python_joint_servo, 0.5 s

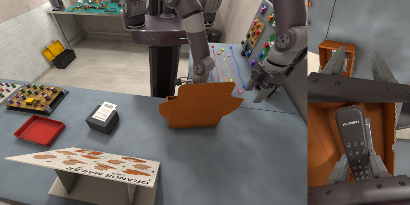R joints -36 57 19 71 -1 32 -53, 440 90 106, 0 -1 -100, -100 0 0, 45. L joints 13 39 20 76 0 46 -102, 519 296 239, -1 0 -100, 100 2 -1, 58. Torso joints 790. Base. Camera 913 -120 659, -66 2 -75, 4 100 -2
right.servo_j([-0.636, 1.000, 0.335, 1.247, -0.015, 0.560, -0.926])
right.gripper.move(0.045)
left.servo_j([0.227, 0.674, 0.350, 1.326, -0.002, 0.796, -1.778])
left.gripper.move(0.058)
torso.move(0.790)
base.move(0.000, 0.000, 0.000)

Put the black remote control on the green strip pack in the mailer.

right.servo_j([-0.649, 1.177, 0.317, 1.105, -0.003, 0.536, -0.938])
right.gripper.move(0.039)
left.servo_j([0.227, 0.673, 0.350, 1.327, -0.001, 0.796, -1.779])
